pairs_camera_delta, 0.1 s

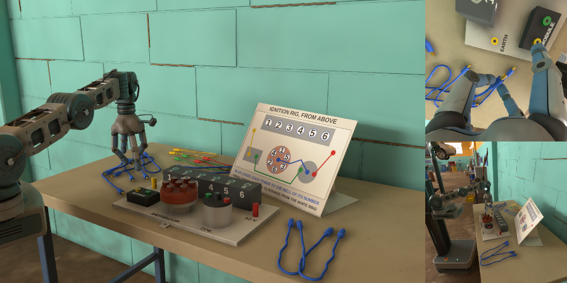R -280 59 1411, 2 96 27, -91 13 -40, 10, tips 0 -14 157, 99 0 155, 0 15 157, -105 0 153. Base. Camera 529, -2 -96 -27

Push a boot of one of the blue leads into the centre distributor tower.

position x=+23 y=+3 z=-13 rotation rx=+1.0 ry=+21.8 rz=+5.6 grip=-10 thumb thumb_x=+0 thumb_y=+7 thumb_z=-4 index index_x=-1 index_y=+0 index_z=+1 middle middle_x=+0 middle_y=-14 middle_z=-7 ring ring_x=+0 ring_y=+0 ring_z=+0
